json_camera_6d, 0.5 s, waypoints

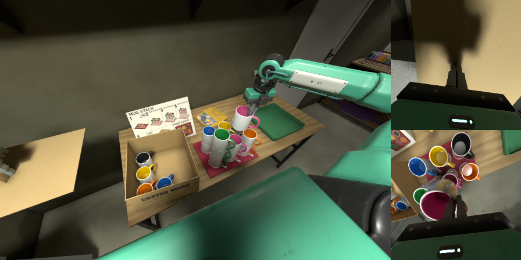R 262 -82 608, 0 66 75, 98 -14 12, 6. L -663 151 461, 0 67 74, 92 -29 26, 2. Base. Head -22 48. Camera 803, 0 -67 -74
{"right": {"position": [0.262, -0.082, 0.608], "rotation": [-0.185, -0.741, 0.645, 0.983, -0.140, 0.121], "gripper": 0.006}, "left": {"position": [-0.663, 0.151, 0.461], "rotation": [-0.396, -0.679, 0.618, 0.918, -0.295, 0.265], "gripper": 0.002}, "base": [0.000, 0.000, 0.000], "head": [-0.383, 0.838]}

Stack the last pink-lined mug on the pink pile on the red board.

{"right": {"position": [0.274, -0.086, 0.609], "rotation": [-0.145, -0.745, 0.651, 0.989, -0.111, 0.093], "gripper": 0.000}, "left": {"position": [-0.665, 0.151, 0.461], "rotation": [-0.396, -0.679, 0.619, 0.918, -0.296, 0.263], "gripper": 0.000}, "base": [0.000, 0.000, 0.000], "head": [-0.380, 0.838]}
